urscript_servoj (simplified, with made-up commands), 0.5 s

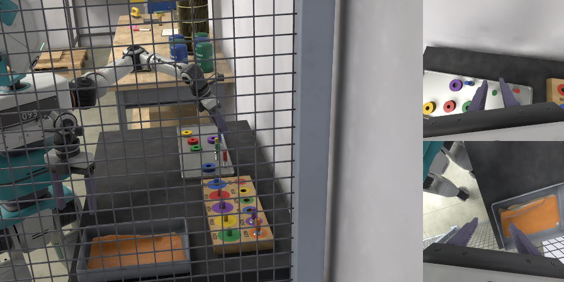R joints 100 18 -89 97 100 -93 -39, 420 -25 988, 0 0 -100, 88 47 0, 90. L joints 69 113 -72 110 74 -77 71, 292 668 969, 16 40 -90, 94 -35 1, 34. Torso joints 351. Base. Camera 1691 -634 1756, -69 61 -40, 68 73 -5
right: servoj([1.7393, 0.3119, -1.5453, 1.6945, 1.7429, -1.6234, -0.6727])
right: rq_move(76)
left: servoj([1.2086, 1.9800, -1.2504, 1.9186, 1.2870, -1.3408, 1.2366])
left: rq_move(187)
set_torso([0.351])
set_base([0.000, 0.000, 0.0000])

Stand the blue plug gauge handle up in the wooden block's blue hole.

right: servoj([1.7394, 0.3110, -1.5458, 1.6946, 1.7421, -1.6234, -0.6719])
left: servoj([1.2395, 2.1282, -1.3802, 1.8572, 1.3076, -1.2460, 1.1881])
left: rq_move(179)
